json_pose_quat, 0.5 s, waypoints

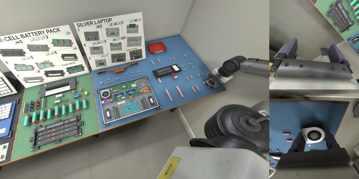R 64 -668 27, 0 0 -100, -95 31 0, 60. L 511 403 334, 0 0 -100, 0 -100 0, 94. Base. Head -48 62. Camera 203 -48 610, 31 -35 -88, -74 -67 0
{"right": {"position": [0.064, -0.668, 0.027], "rotation": [0.002, 0.587, -0.809, 0.001], "gripper": 0.060}, "left": {"position": [0.511, 0.403, 0.334], "rotation": [0.000, 1.000, 0.000, 0.000], "gripper": 0.094}, "base": [0.000, 0.000, 0.000], "head": [-0.838, 1.081]}

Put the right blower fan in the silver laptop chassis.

{"right": {"position": [0.063, -0.668, 0.037], "gripper": 0.055}, "head": [-0.837, 1.081]}
